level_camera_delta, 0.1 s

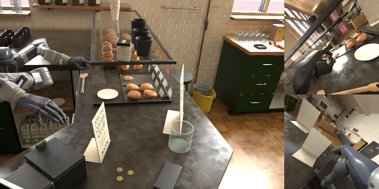R -316 549 743, 37 93 -5, 92 -38 -14, 96, tips 15 -12 123, 21 106 124, 4 106 125, -13 107 122, -28 104 102. L -334 643 1430, 46 87 18, -81 50 -31, 0, tips 33 -78 95, 29 -109 119, 6 -40 64, -10 -37 59, -22 -37 55. Camera 750, 3 49 87, 100 -5 0

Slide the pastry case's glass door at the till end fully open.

R499500501 L491500555500497499500t500500500i496498498m500500501r500500500l500500500
